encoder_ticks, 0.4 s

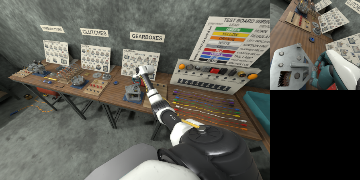R joints 38 20 71 32 -76 -25, 610 -355 113, 0 0 -100, 95 32 0, 6, tips 18 30 106, 18 60 108, 6 43 74, -10 40 66, -21 39 60. Torso joints 434. Base. Head -29 46. Camera 64 -43 688, 61 -33 -72, -48 -88 0
2481,2278,2856,2416,1180,1767,6,18,30,106,18,60,108,6,43,74,-10,40,66,-21,39,60,434,0,0,2048,1723,2570

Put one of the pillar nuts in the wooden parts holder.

2481,2278,2856,2416,1180,1767,0,19,39,102,20,51,103,6,43,71,-10,40,63,-20,39,56,434,0,0,2048,1723,2570
